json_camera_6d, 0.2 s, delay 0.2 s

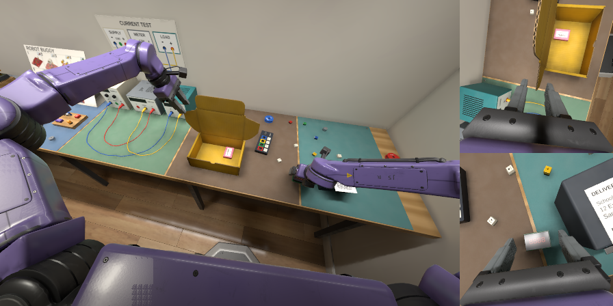R 305 95 641, 17 19 97, 93 29 -22, 86. L -190 -190 625, 32 43 84, -22 90 -38, 36. Base. Camera 1462, 0 -59 -81
{"right": {"position": [0.305, 0.095, 0.641], "rotation": [0.317, -0.940, 0.128, 0.934, 0.285, -0.217], "gripper": 0.086}, "left": {"position": [-0.190, -0.190, 0.625], "rotation": [0.922, 0.061, -0.382, -0.218, 0.899, -0.381], "gripper": 0.036}, "base": [0.000, 0.000, 0.000]}

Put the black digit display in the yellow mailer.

{"right": {"position": [0.307, 0.103, 0.659], "rotation": [0.317, -0.940, 0.127, 0.934, 0.286, -0.216], "gripper": 0.086}, "left": {"position": [-0.190, -0.190, 0.625], "rotation": [0.922, 0.061, -0.383, -0.218, 0.898, -0.381], "gripper": 0.036}, "base": [0.000, 0.000, 0.000]}
